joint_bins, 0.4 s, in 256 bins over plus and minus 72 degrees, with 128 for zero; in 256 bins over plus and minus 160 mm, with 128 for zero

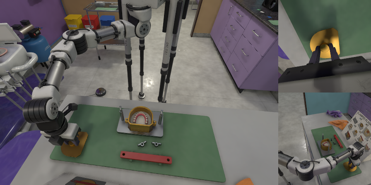R joints 34 93 -95 66 95 -87 15, 880 -8 31, -1 0 -100, -30 95 0, 30. Torso joints 632. Base. Camera 965 336 565, -61 -29 -74, -41 91 -1

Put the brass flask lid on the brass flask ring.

128 130 130 129 129 126 132 47 128 128 128 128
